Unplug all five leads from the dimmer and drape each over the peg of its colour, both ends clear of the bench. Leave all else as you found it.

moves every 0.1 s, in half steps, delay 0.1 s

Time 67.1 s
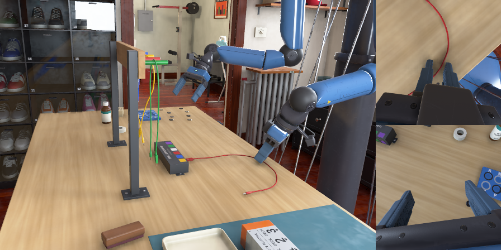C517 R495577583450575456426489566094e604531596 L557605493461589524553500585022e652528504

hold
hold
hold
hold
hold
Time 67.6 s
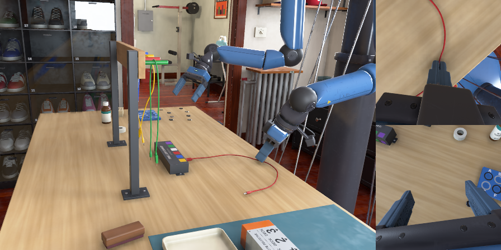C517 R495577582450575456426489566094e604531596 L557605493461589524553500585001e652528504

L499494502500500500500
L499480502497502501500
L495458497496506502500
L491440492495508504500
L480426486493508505500
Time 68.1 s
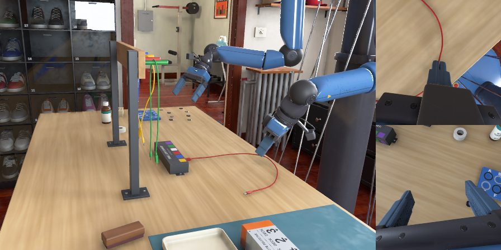C517 R495577582450575456426489566094e604531596 L556597492460589523556503583001e653528504

L470414480493508505500
L460408477494510503500
L458406473491510504500
L456404472491510504500
L456404472491510504500
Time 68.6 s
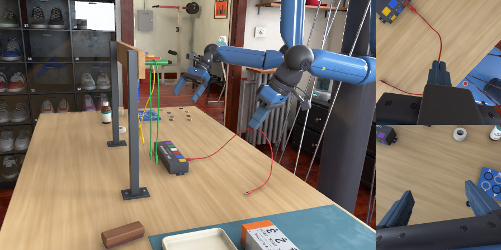C517 R495577582450575456426489566094e604531596 L546571486459589520563512577001e645530501

L456406472491510504500
L454406471491512504500
L449408473490512506500
L442412476492512507500
L436416479493512505500
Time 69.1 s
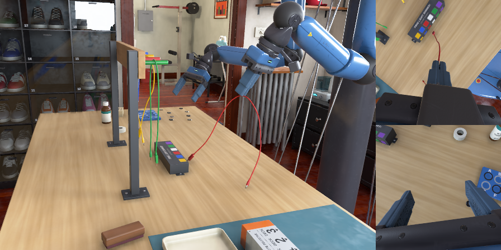C517 R495577582450575456426489566094e604531596 L532546478456588516570522568000e624532494

L429422480491512504500
L420430482490512506500
L413438483490512506500
L408444487490510506500
L406454490490510506500
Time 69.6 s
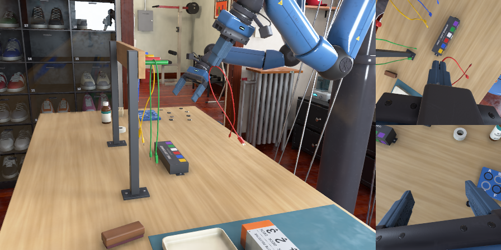C517 R495577582450575456426489566094e604531596 L509527474454588513576532557000e596526485

L413464494490510506500
L426474497493508505500
L444482498495506504500
L460488498496504502500
L478494499
